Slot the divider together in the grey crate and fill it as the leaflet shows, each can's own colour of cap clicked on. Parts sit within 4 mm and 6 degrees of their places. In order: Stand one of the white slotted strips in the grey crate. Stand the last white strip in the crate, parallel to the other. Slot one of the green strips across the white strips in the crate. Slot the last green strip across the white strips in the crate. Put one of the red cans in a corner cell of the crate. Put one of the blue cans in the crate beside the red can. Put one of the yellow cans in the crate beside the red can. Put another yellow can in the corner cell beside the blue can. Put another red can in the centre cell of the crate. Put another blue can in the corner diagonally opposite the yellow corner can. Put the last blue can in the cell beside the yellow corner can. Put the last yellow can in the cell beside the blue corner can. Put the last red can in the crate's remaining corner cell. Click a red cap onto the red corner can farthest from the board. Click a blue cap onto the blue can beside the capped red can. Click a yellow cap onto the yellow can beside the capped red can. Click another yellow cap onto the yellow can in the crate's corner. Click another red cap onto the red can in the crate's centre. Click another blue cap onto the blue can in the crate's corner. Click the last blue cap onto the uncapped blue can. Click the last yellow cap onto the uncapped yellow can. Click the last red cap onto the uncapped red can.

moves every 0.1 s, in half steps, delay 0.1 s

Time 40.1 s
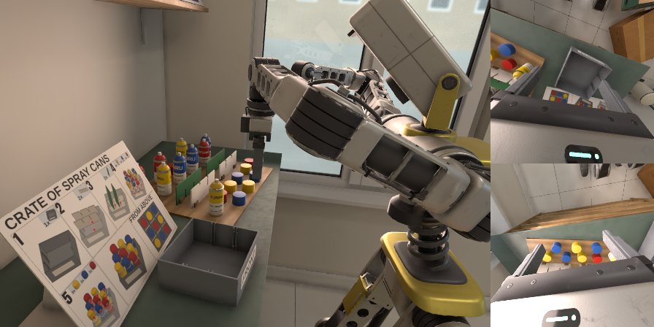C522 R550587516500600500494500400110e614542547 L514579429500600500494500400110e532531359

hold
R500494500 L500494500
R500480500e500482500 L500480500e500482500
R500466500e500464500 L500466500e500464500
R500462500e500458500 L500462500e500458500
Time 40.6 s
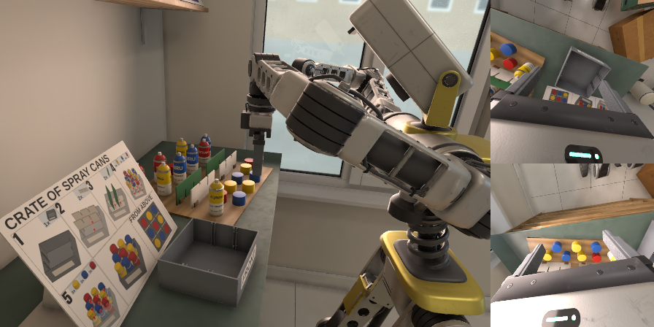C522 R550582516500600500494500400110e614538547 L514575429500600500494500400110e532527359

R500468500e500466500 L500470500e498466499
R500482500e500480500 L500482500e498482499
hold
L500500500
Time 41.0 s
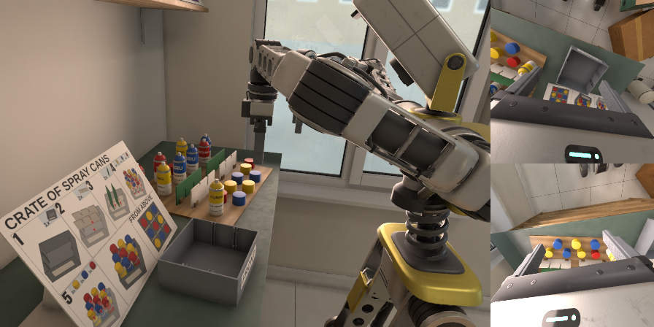C522 R550578516500600500494500400110e614534547 L514571429500600500494500400110e532523359

hold
hold
B500500499
B500500494
B500500484
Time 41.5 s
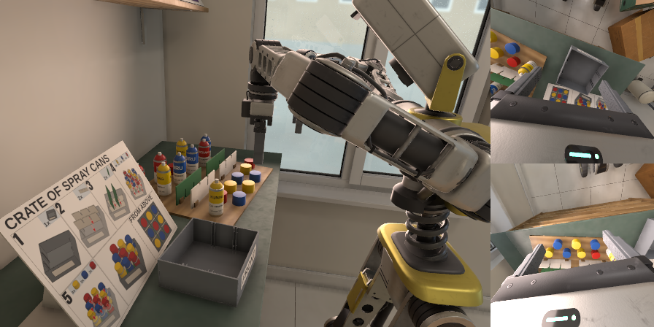C522 R550578516500600500493500400110e615534547 L514571430500600500494500400110e531523360

B500500474
B500500465
R502500501 L502500501 B500500456
B500500448
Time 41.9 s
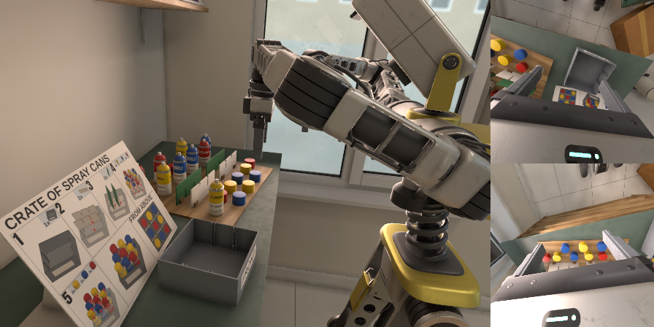C522 R559578521500600500485500401110e623534547 L516571438500600500485500401110e528523366

R502500501 L500500503 B500500441
B500500435
B500500430
B500500426
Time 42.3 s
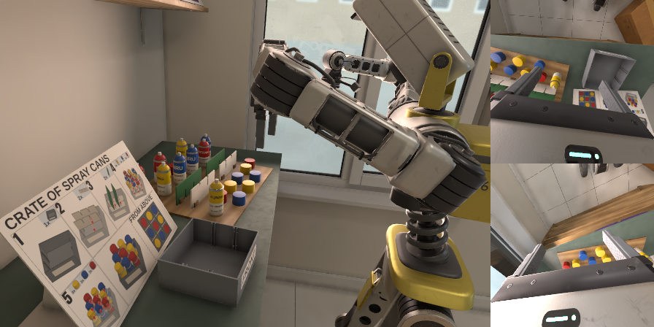C522 R579578530500600500467500406110e646534543 L521571457500600500467500406110e519523382

B500500423
R503500500 B500500421
B500500421
B500500422
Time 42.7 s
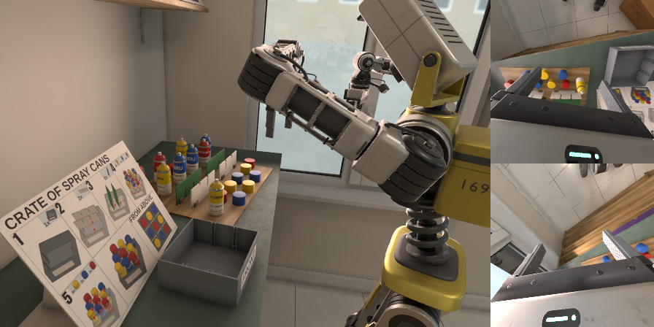C522 R607578536500600500445500416110e674534532 L533571478500600500445500416110e513523406

B500500424
B500500427
B500500432
B500500438
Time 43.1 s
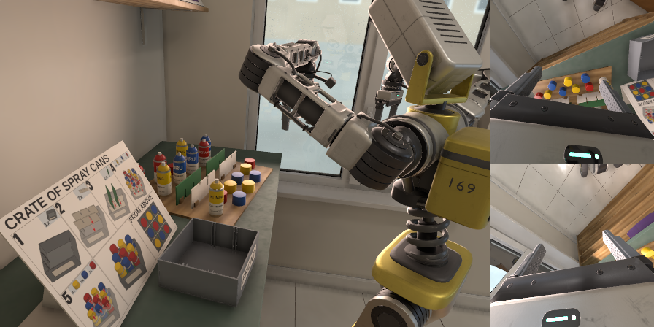C522 R633578534500600500428500431110e699534515 L548571495500600500428500431110e513523430

B500500444
R497500500 B500500451
B500500460
L498500499 B500500469
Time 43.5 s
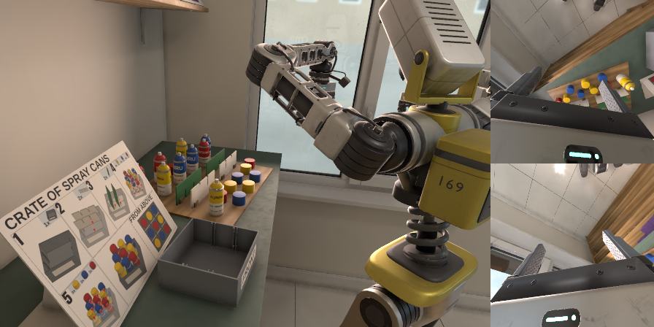C522 R652578530500600500417500444110e714534499 L562571505500600500417500444110e517523448

B500500479
B500500488
R499500502 L498500499 B503500496
B515500500
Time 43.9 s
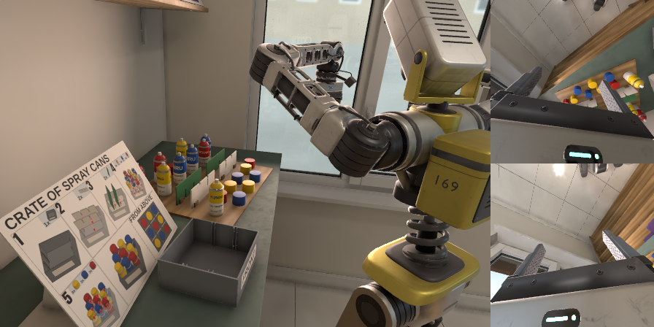C522 R658578528500600500414500449110e720534492 L567570508500600500414500449110e519523454

B531500501
B544500500
B550500500
B549500500
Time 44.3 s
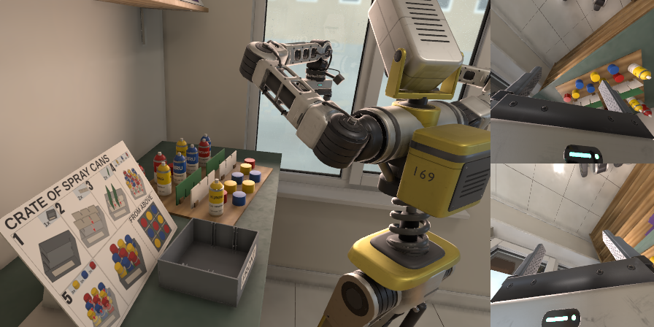C522 R649578543500600500414500449110e711534507 L557571523500600500414500448110e509523469

B540500500
B525500500
B508500501
B499500505
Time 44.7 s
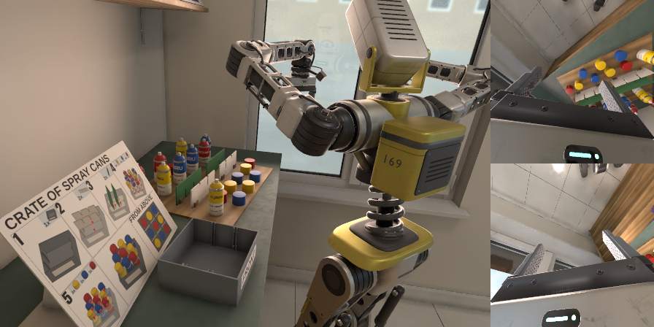C522 R642578554500600500414500448110e704534518 L550571534500600500414500448110e503523480

B497500513
B499500522
B500500531
R497500500 L497500500 B501500538
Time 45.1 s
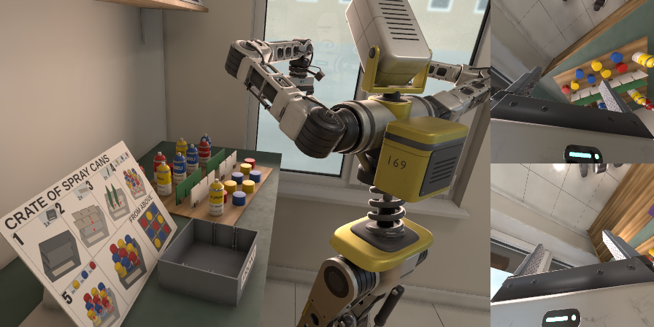C522 R636578555500600500418500443110e700534524 L546571530500600500418500443110e501523473

B501500546
B501500552
B500500558
B500500564
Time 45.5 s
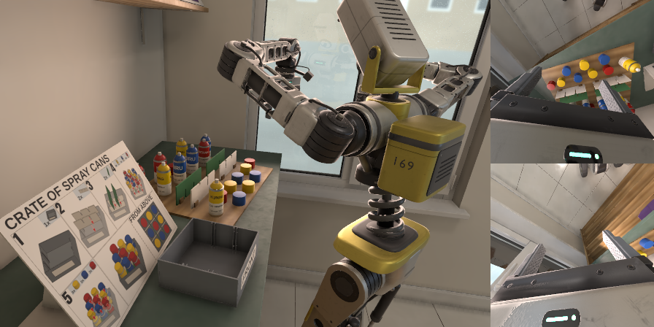C522 R620578559500600500426500433110e690534535 L535571522500600500426500433110e499523462

R498500499 B500500569
L498500499 B500500573
B500500577
B500500579
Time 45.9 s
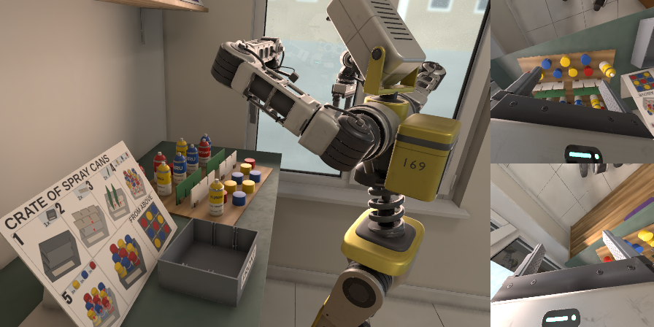C522 R595578561500600500442500418110e669534552 L519571506500600500442500418110e497523440

B500500580
B500500581
B500500581
B500500579
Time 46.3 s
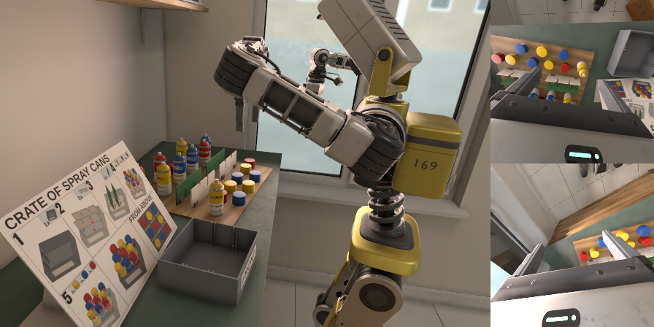C522 R563578555500600500467500406110e633534568 L506570481500600500467500406110e503523409

B500500577
B500500574
B500500570
B500500566
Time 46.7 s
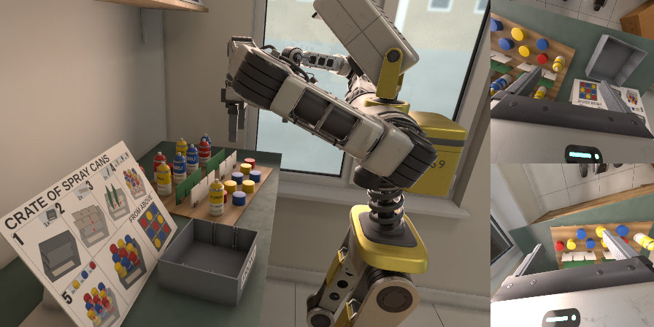C522 R539578543500600500490500401110e604534572 L500570458500600500490500401110e514523388

B500500561
B500500555
B500500548
B500500540
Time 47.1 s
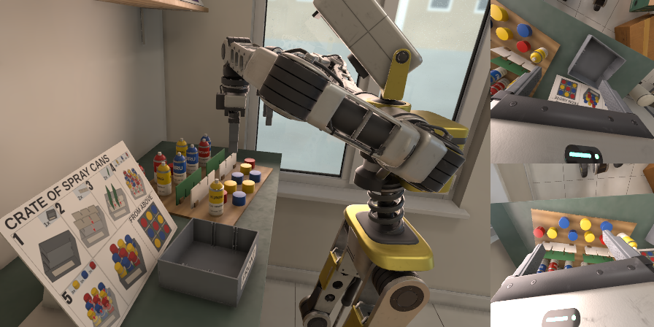C522 R523578531500600500507500400110e582534571 L499570441500600500507500400110e525523374

L500500503 B500500533
R502500501 B500500525
B500500517
R500500503 B500500508
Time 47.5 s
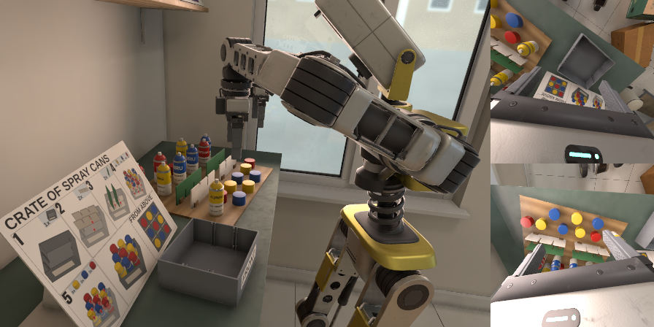C522 R516578525500600500515500401110e572534569 L500570433500600500515500401110e531523368

hold
hold
hold
hold
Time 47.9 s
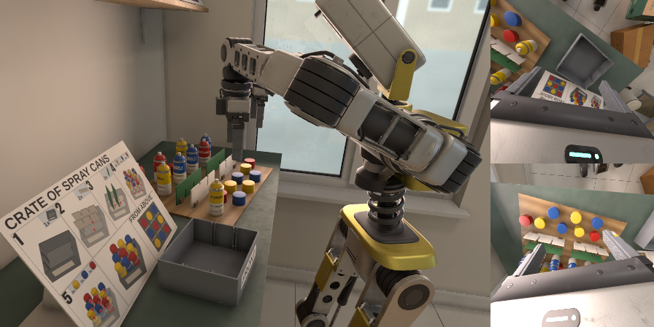C522 R516578525500600500515500401110e572534569 L500570433500600500515500401110e531523368

L503500484500498500500
L508500464500494500500
L513500434500488500500
L518500412500484500500
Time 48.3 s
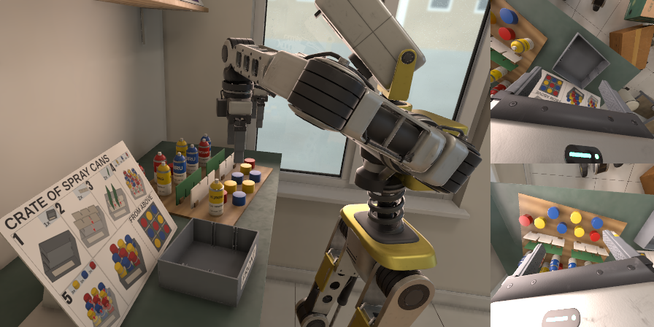C522 R516578525500600500515500401110e572534569 L501571425500600500520500402110e534523361

L520500401500484500500
L520500398500482500500e551506417
L520500398498482499500e556510421
L522498399498482499500e558514428
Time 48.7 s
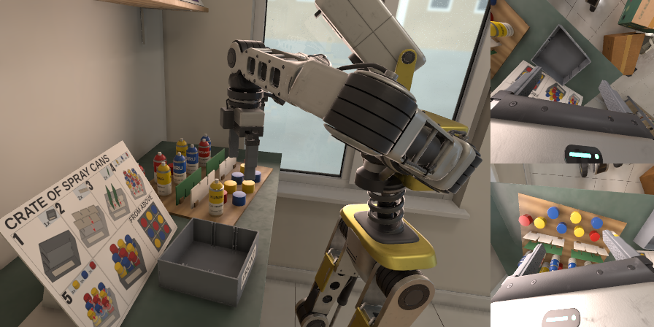C522 R516578525500600500515500401110e572534569 L506571403500600500533500406110e544525342

L522500399498482499500e562516432
L522500399500484500500e565518438
L522500399500484500500
L520500398498482499500
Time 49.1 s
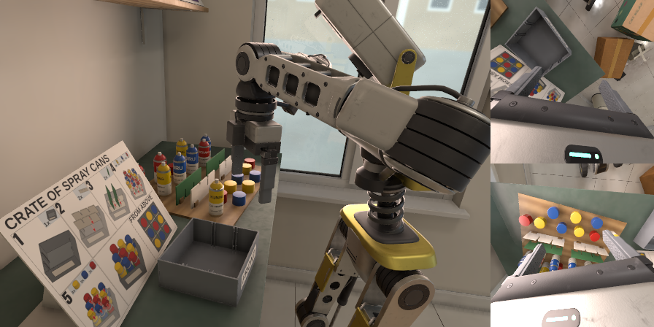C522 R516578525500600500515500401110e572534569 L510571383499600501543501410110e555528331

L520500398498482499500
L522500399498482499500
L522500399500482500500
L520500398500484500500e559522475
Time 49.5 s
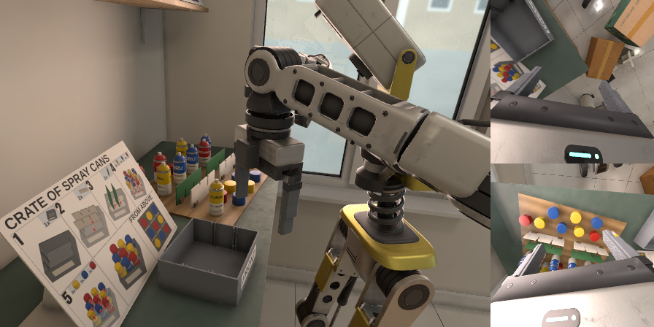C522 R516578525500600500515500401110e572534569 L514571360500600500555500417110e569535321

L519500400498484499500e554518481
L519500405498484499500e544518486
L516500421500486500500
L514500441500490500500
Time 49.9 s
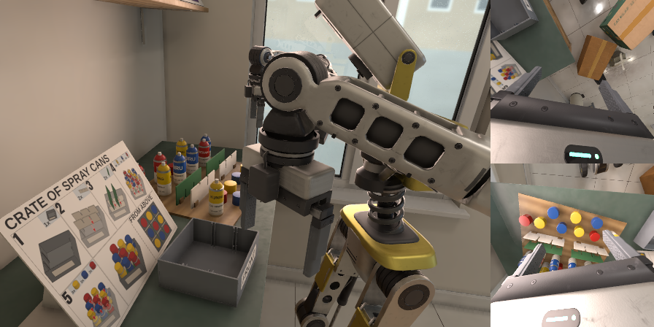C522 R516578525500600500515500401110e572534569 L518571339500600501565500424110e581539316

L508500467497494500500
L502500486497496500500
hold
hold
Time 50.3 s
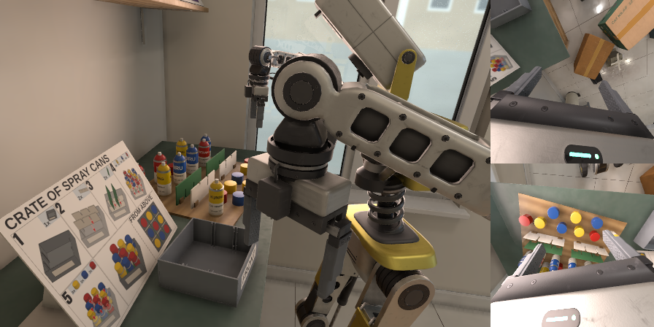C522 R516578525500600500515500401110e572534569 L520571332500600500569500427110e585542315

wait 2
R497502500497504500500
R496506499496510499500
R493510499493516499500e499514504
R489514498490524499500e498522506
